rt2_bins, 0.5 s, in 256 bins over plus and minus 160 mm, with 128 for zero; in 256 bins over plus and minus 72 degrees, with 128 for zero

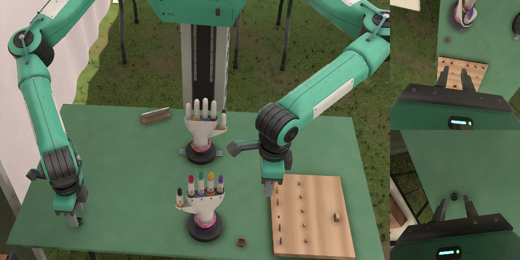R 731 -233 36, 1 0 -100, -100 -8 -1, 43. L 679 265 198, 0 1 -100, -100 -9 0, 31. Base. Camera 1388 207 1094, -69 -12 -71, -16 99 -1

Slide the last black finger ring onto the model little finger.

0 129 128 119 128 128 128 156 128 128 128 128 128 128 183 128 128 128
